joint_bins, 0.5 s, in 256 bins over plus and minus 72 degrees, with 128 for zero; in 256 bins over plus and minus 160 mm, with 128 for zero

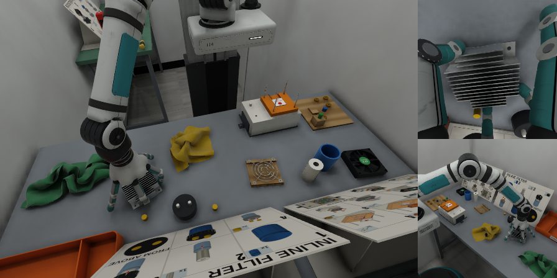R joints 36 60 76 0 45 -89, 579 -372 24, 0 0 -100, 60 80 0, 101, tips 0 -61 147, 99 -32 140, 34 46 147, -34 47 147, -101 -33 140. Torso joints 774. Base. Camera 908 -185 578, -64 8 -76, 20 98 -6

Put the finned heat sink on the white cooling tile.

121 101 158 128 124 121 139 128 128 128 122 130 131 128 128 128 127 126 127 129 128 129 128 128 128 128
